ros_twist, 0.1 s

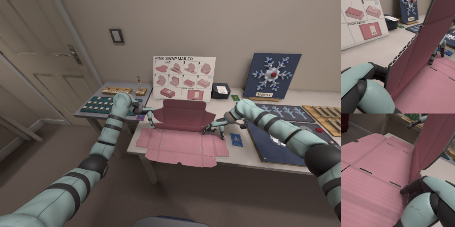R 548 -173 10, -33 7 -94, 22 98 0, 62, tips 13 -12 103, 13 90 103, 5 37 62. L 549 113 84, -53 -56 -64, -82 54 19, 63, tips 13 -2 104, 18 -78 105, 4 -77 105. Base. Camera 177 9 535, 70 8 -71, 10 -99 -2

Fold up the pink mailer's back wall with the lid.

right_twist: {linear: {x: 0.000, y: 0.000, z: 0.000}, angular: {x: 0.00, y: 0.00, z: 0.00}}
right_gripper: {position: 0.048}
right_thumb: {thumb_x: -0.004, thumb_y: 0.014, thumb_z: 0.002}
right_index: {index_x: 0.000, index_y: 0.000, index_z: 0.000}
right_middle: {middle_x: 0.000, middle_y: 0.000, middle_z: 0.000}
left_twist: {linear: {x: -0.024, y: 0.026, z: -0.058}, angular: {x: -0.17, y: -0.26, z: -0.58}}
left_gripper: {position: 0.061}
left_thumb: {thumb_x: 0.000, thumb_y: 0.000, thumb_z: 0.000}
left_index: {index_x: 0.000, index_y: 0.000, index_z: 0.000}
left_middle: {middle_x: 0.000, middle_y: 0.000, middle_z: 0.000}
cmd_vel: {linear: {x: 0.000, y: 0.000}, angular: {z: 0.00}}
